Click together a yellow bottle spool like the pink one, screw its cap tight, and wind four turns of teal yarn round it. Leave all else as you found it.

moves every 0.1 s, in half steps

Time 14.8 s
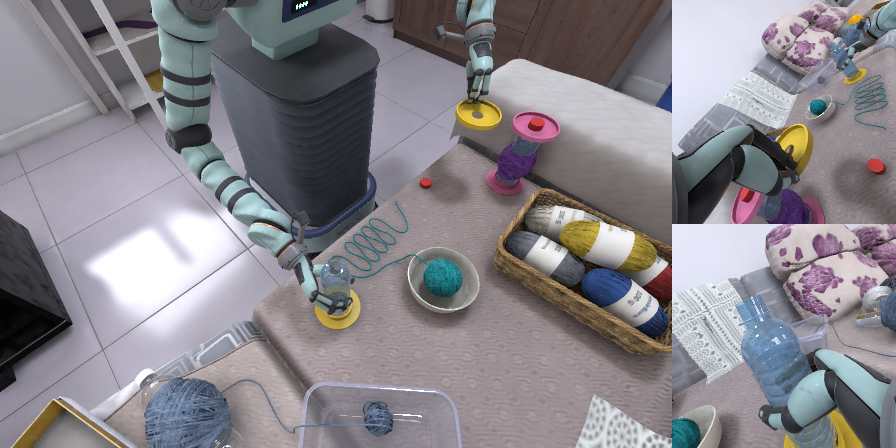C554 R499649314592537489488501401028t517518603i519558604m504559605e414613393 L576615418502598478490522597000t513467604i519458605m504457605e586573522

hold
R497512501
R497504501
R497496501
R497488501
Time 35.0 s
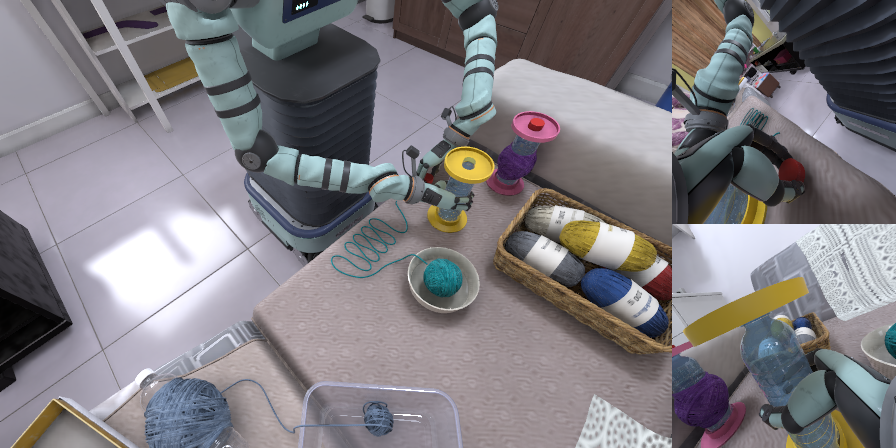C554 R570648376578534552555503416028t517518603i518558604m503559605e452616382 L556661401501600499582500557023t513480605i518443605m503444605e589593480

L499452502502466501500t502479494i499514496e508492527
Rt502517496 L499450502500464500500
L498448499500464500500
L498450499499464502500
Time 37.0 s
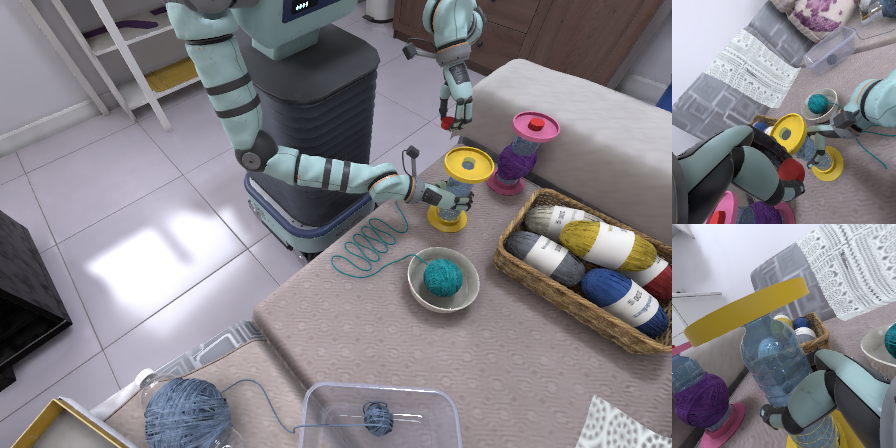C554 R570648376578534552555503416028t516518603i518558604m503559605e452616382 L558613395500600500458500591023t513479605i517443606m503444605e582600475

L516498438500464500500
L517500436500462500500
L516502438498462499500
L515502440499464497500
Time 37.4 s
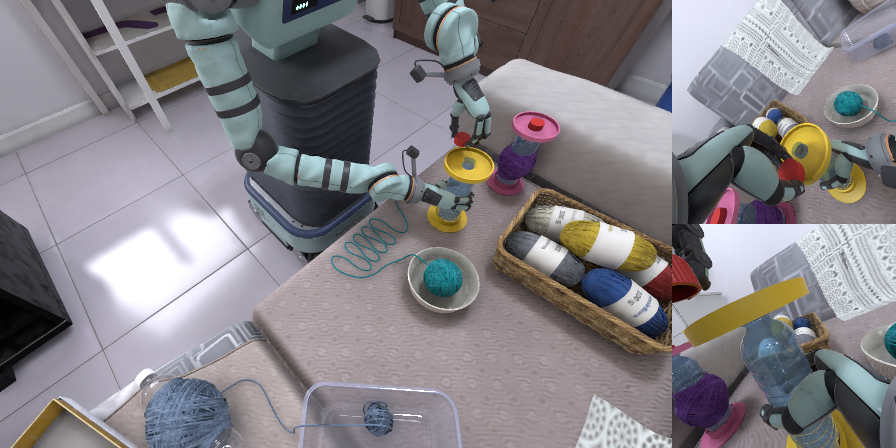C554 R569648376578534552555503416028t516518603i518558604m503559605e452616382 L562614381499600500434500575023t513479605i517443606m503444605e575603460

L513502443499468497500
L509504464498480499500
L503508486e506492490
L501504498500498500500e510494499
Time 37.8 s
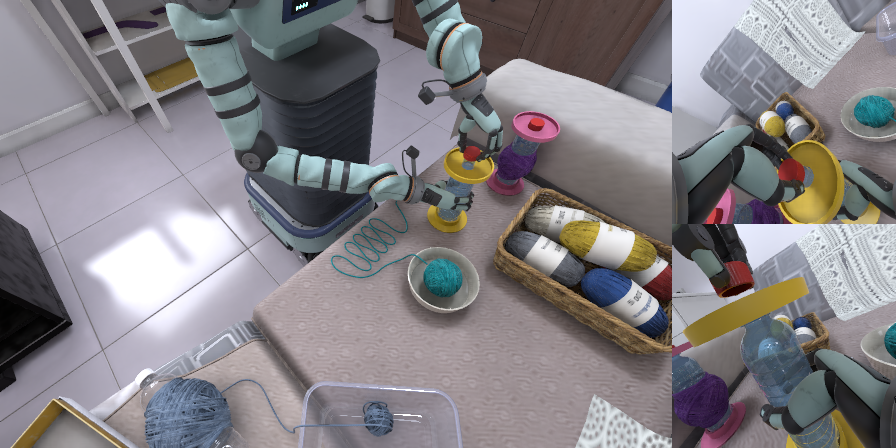C554 R569648376578534552555503416028t516518603i518558604m503559605e452616382 L565615373500600500423500563023t513479605i517443606m503444605e571602452

L499500502
hold
hold
L499502502
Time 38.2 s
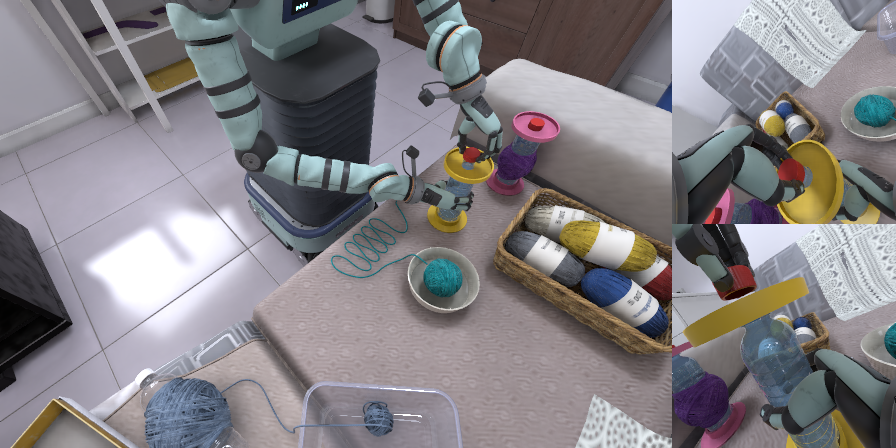C554 R569648376578534552555503416028t516518603i518558604m503559605e452616382 L565616373500600500422500563023t513479605i517443606m503444605e571602452

L497506501498500499500
L498506499
L498506499
L497506501
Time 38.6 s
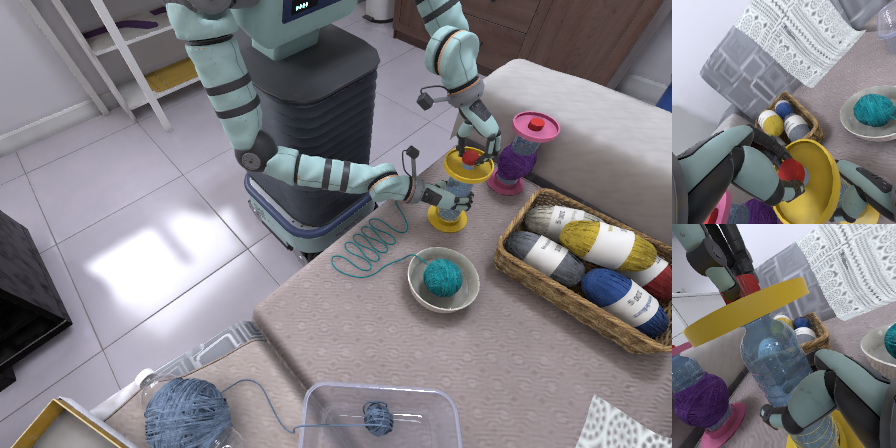C554 R569648376578534552555503416028t516518603i518558604m503559605e452616382 L565618373500600499422501563023t513479605i517443606m503444605e571602452

L499508502
L499508502
L499506502500504500500t501480494i500515495m501506498
L499502502500522500500
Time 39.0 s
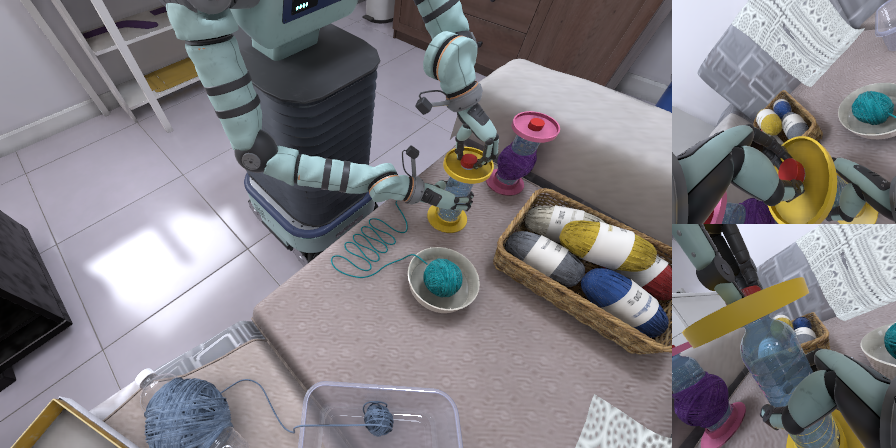C554 R569648376578534552555503416028t516518603i518558604m503559605e452616382 L565620373500600499423501564023t513479605i517443606m503444605e572602453

L499500502500546500500
L499500502500574500500
L499500502502594501500
L499500502502602501500
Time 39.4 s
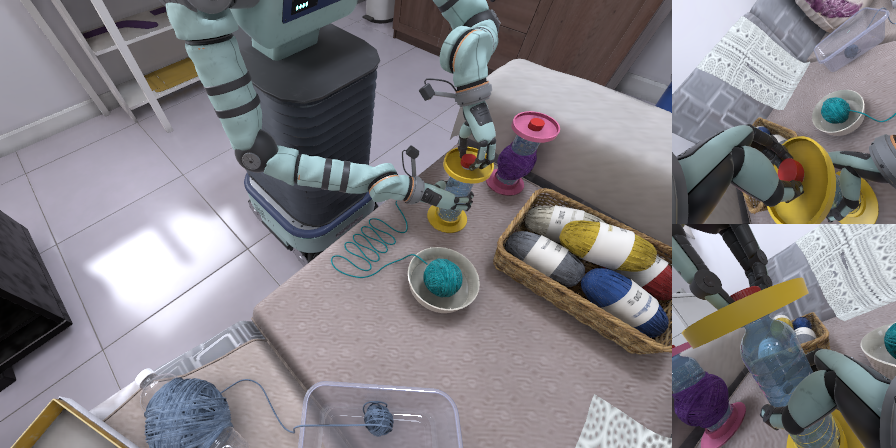C554 R569648376578534552555503416028t516518603i518558604m503559605e452616382 L564620373501600500465500594023t511479604i518444605m503443605e586593461

L501500503499604502500
L501500503499604502500
L502500501499604502500
L502500501501604503500e512470470
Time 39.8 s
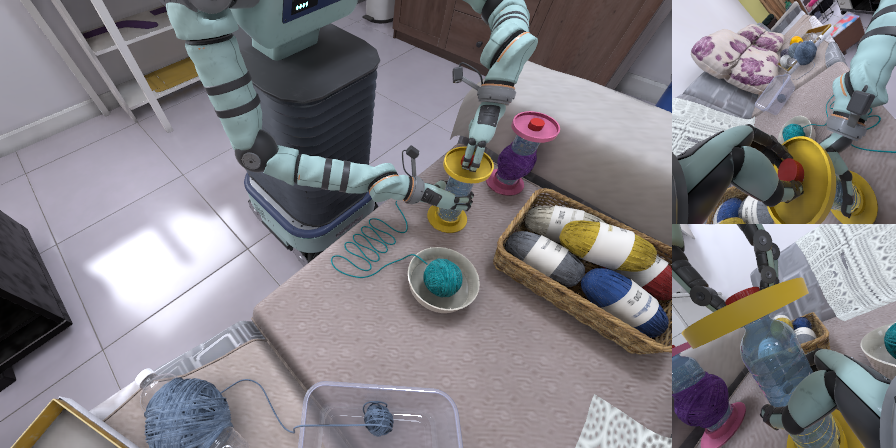C554 R569648376578534552554503416028t516518603i518558604m503559605e452616382 L564620373501600500541500591023t511479604i518444605m503443605e596581463

L502500501502604501500
L500500500500606500500
L500500500500606500500t504480494
L500500500502604501500
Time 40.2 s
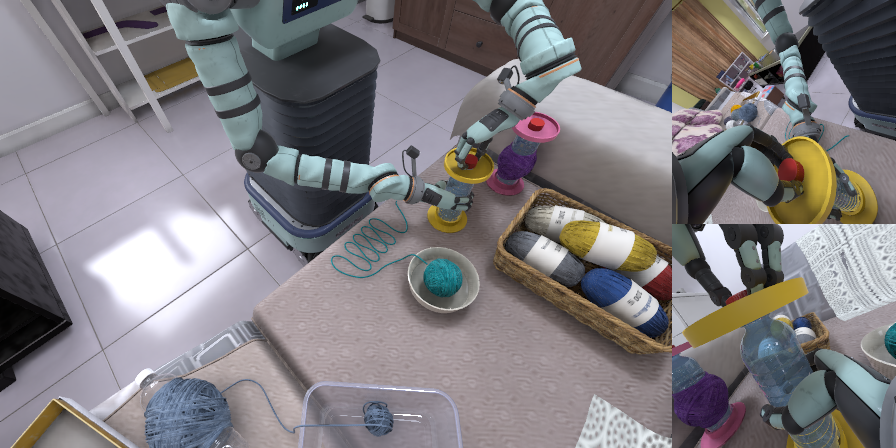C554 R570648376578534552555503416028t516518603i518558604m503559605e452616382 L565620373501600499594500535023t512479604i518443605m503443605e595576451

L498500499502604501500
L498500499500606500500
L500500500501606498500
L500498500501606498500
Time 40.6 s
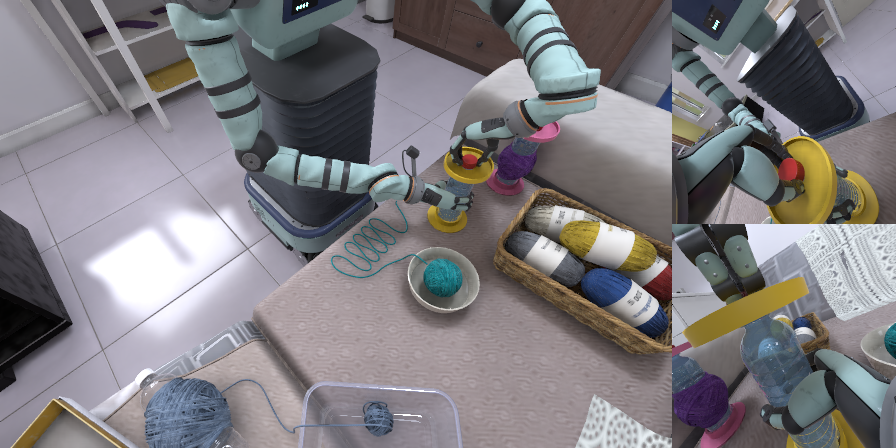C554 R570648376578534552554503416028t516518603i518558604m503559605e452616383 L565620373499600499591500458023t513479605i518443605m503444605e588570432

L498498499499606497500
L498500499499604497500e451466440
R499498502 L498500499499604497500e460456448
L498498499499606497500e471454458
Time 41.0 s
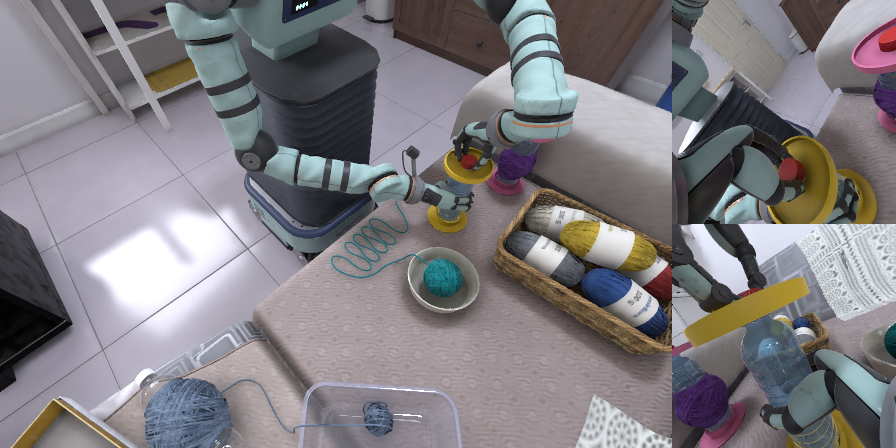C554 R569648376578534552555503416028t516518603i518558604m503559605e452616382 L565620373499600499534499406023t513479605i518443605m503444605e579562420

L498498499499606497500e480458470
L498500499499606497500e489468482
L499500502501606498500e498484495
L499500502501604498500e510496506
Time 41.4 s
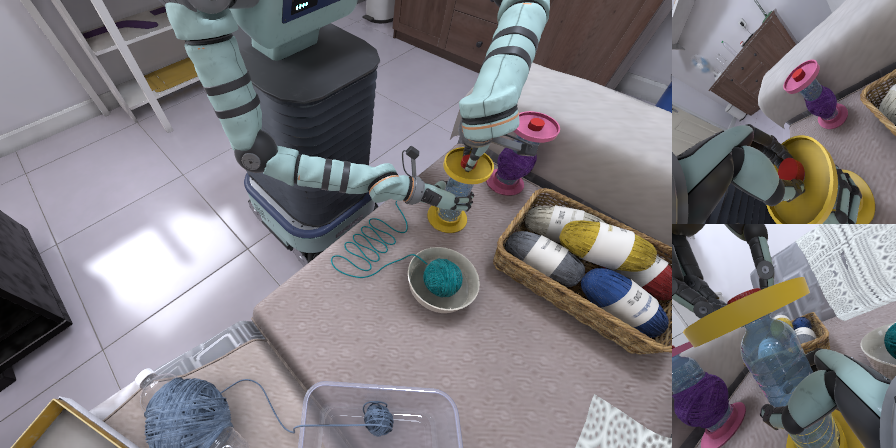C554 R569648376578534552555503416028t516518603i518558604m503559605e452616382 L565621373500600499456499410023t513479605i518443605m503444605e578554416

L497500501501600498500
L497498501500584500500
L498498499498560499500
L498498499498532499500
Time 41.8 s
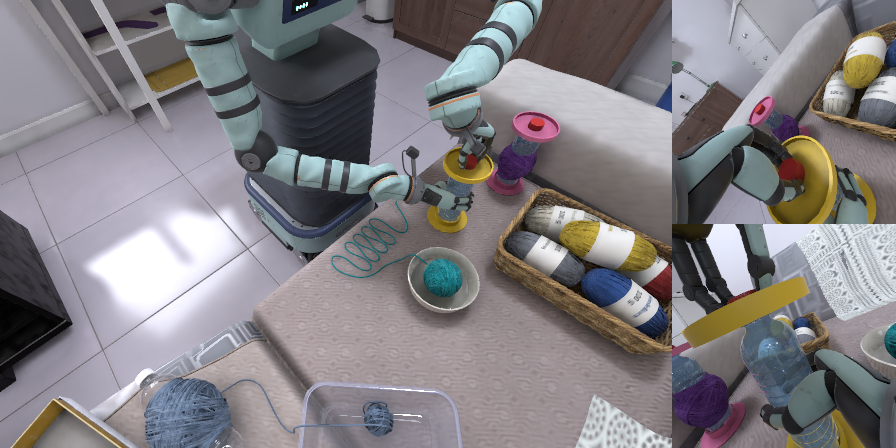C554 R569648376578534552555503416028t516518603i518558604m503559605e452616382 L565621372500600500412500452023t513479605i518443605m503444605e582558421

hold
L497500501500502500500
hold
L499498502t501485496i499512497m500505499
L499496502t500495499i500504499m500502500
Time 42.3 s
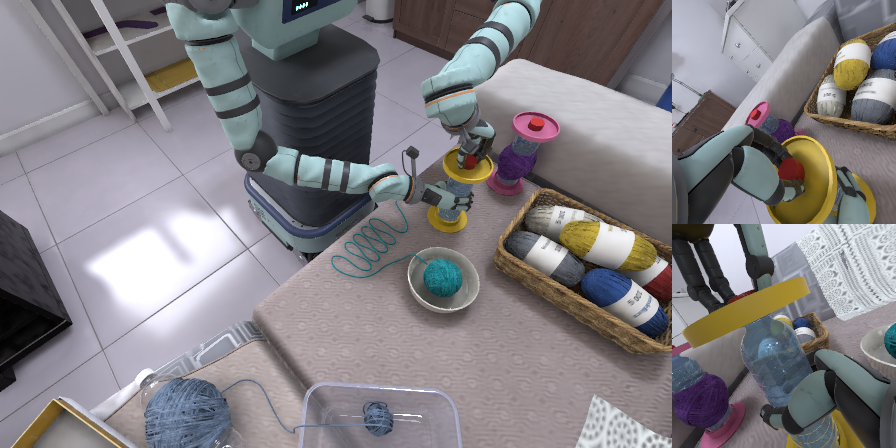C554 R569648376578534552555503416028t516518603i518558604m503559605e452616382 L565620373500600499410500456023t513479605i518443605m503444605e583558421

L498492499t500501500i500499500m500499500
Rt503517497i499489498m501494498 Lt500501500i500499500
Lt500502500i500499500m500498500
L499496502t500502500i500498500m500498500
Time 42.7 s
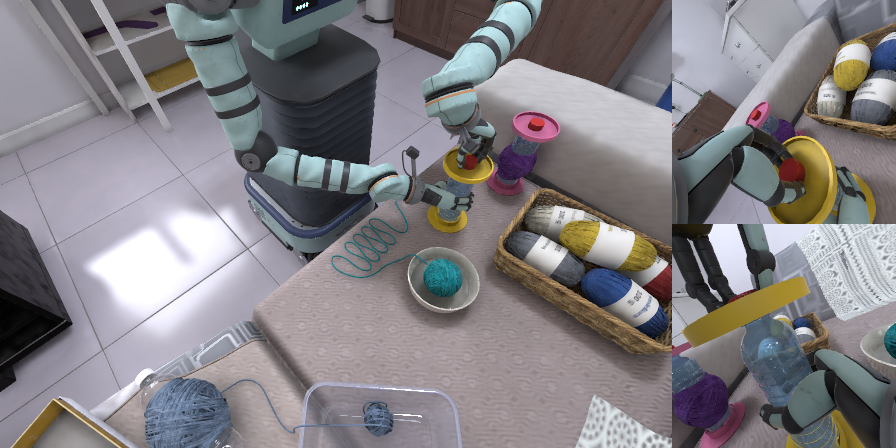C554 R569648376578534552555503416028t517518603i518558604m504559605e452616382 L565620372500600500410500456028t513481605i518440606m503441606e583558421

L499496502500498500500t500506500i500495500m500494500
L499496502500480500500t500510500i500488499m500488499
L499496502500456500500i500491500
L499498502500430500500m500494500
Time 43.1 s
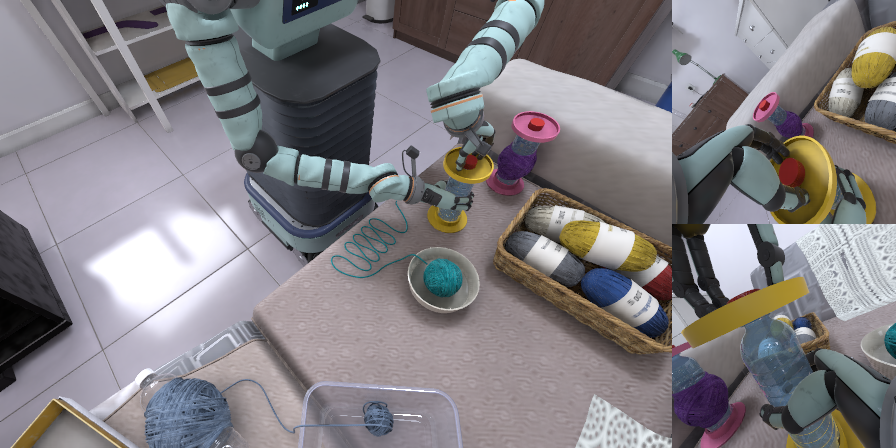C554 R569648376578534552555503416028t517518603i518558604m504559605e452616382 L565620372500600500423500436047t513490605i518430605m503430605e581555419

L501496503500412500500
L499496502500404500500
L500496500500402500500
L501496503499400502500
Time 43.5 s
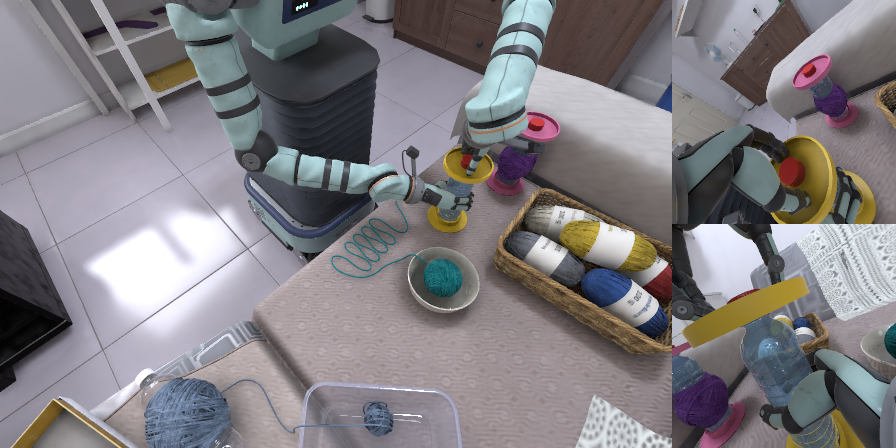C554 R569648376578534552555503416028t517518603i518558604m504559605e452616383 L565620372500600500486500401049t513491605i518430606m503430606e576550414

L501496503499402502500
L501496503499402502500
L501498503499402502500e533526530
L500498504499402502500e543538545
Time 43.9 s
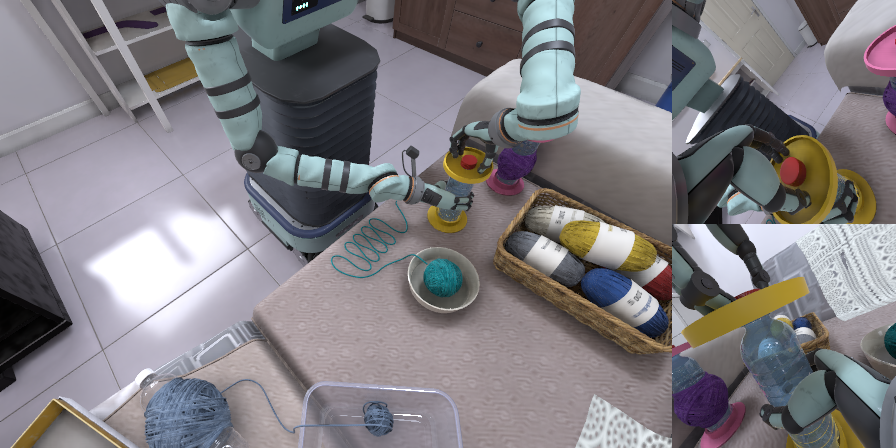C554 R569648376578534552555503416028t517518603i518558604m504559605e452616382 L565620372500600499558499419049t513491605i518430606m503430606e581552419

L502498505499402502500e550540558
L502498505500402500500
L500498504499402502500
L499498502499400502500
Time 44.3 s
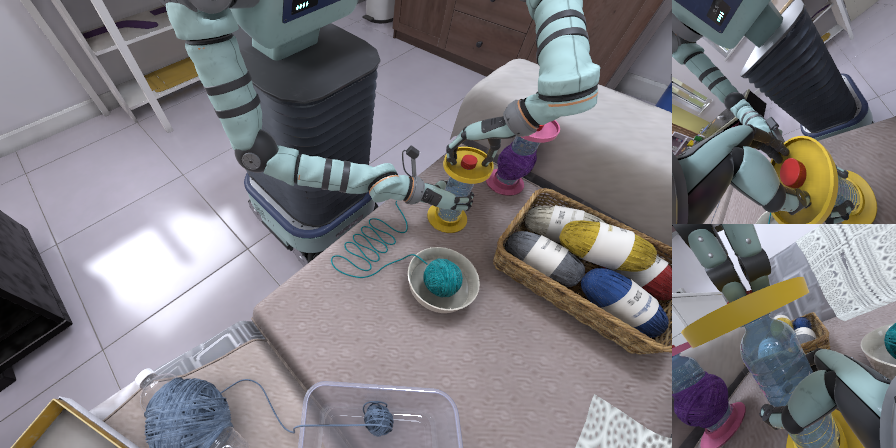C554 R569648376578534552555503416028t517518603i518558604m504559605e452616382 L565620373501600500598499481049t513491605i518430606m503430606e593557433

L501498503499402502500
L500498504497402501500
L498496503497402501500e537482569
L498496503498400499500
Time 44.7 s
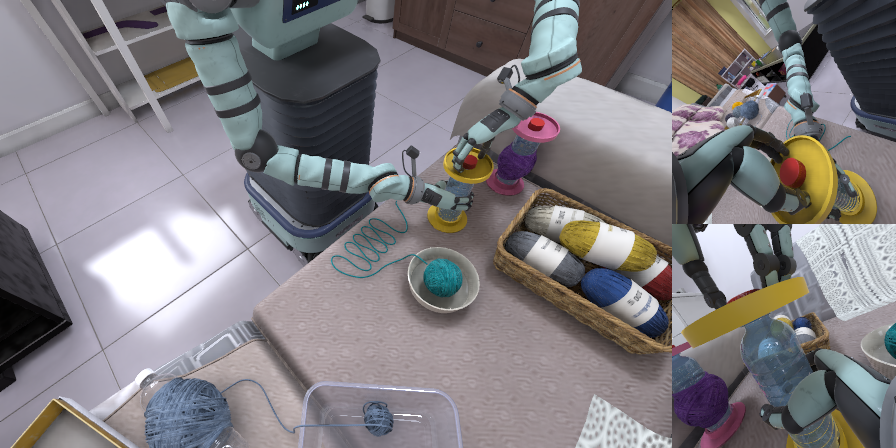C554 R569648376578534552555503416028t517518603i518558604m504559605e452616382 L565620373501600501584499555049t513491605i518430606m503430606e602556449

L498498503498402499500
L495498504497410501500
L494496503497418501500e506510522
L492496502498416499500
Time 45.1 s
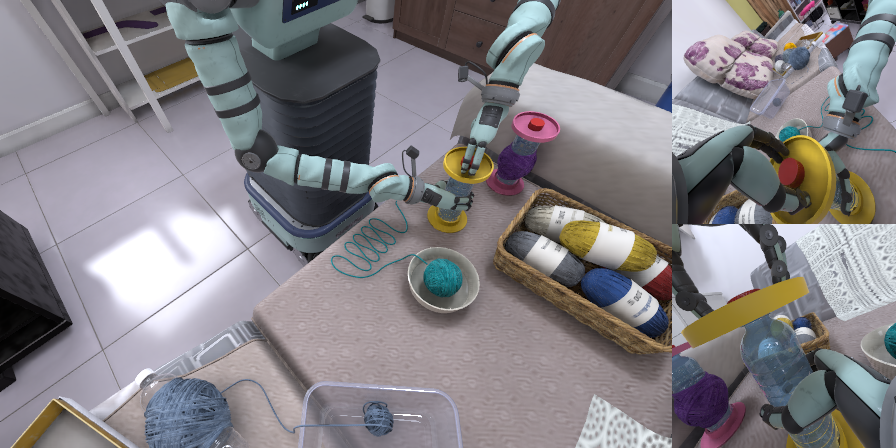C554 R569648376578534552555503416028t517518603i518558604m504559605e452616382 L565620373500600502530499595049t513491605i518430606m503430606e605550455

L497496501497406498500
L498494499497400498500
L497494498497400498500
L497494498497400496500
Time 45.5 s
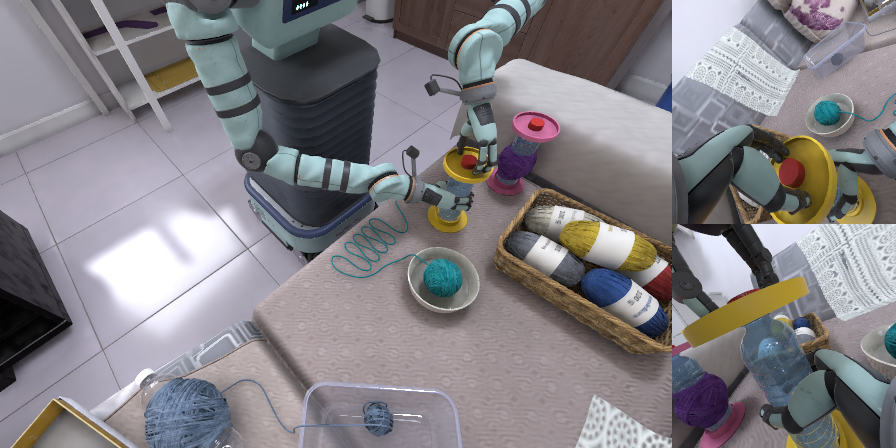C554 R569648376578534552555503416028t517518603i518558604m504559605e452616382 L565620373498600500457499590049t513491605i518430606m503430606e602561453

L496496500499400497500
L497496501499414497500e461528439
L497494501500436496500
L497494501500460496500
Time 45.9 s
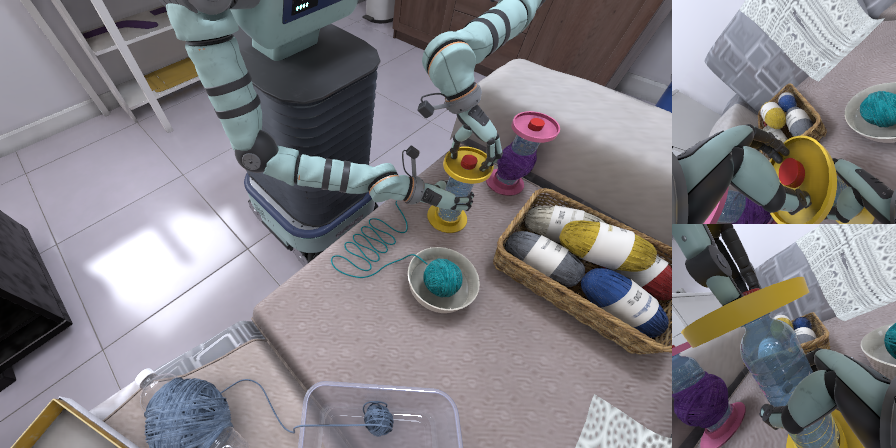C554 R569648376578534552555503416028t517518603i518558604m504559605e452616383 L565620373499600499415500552049t513491605i518430606m503430606e595568442

hold
hold
hold
Lt500495500i500503500m500504500
Lt500494500i500504500m500505500
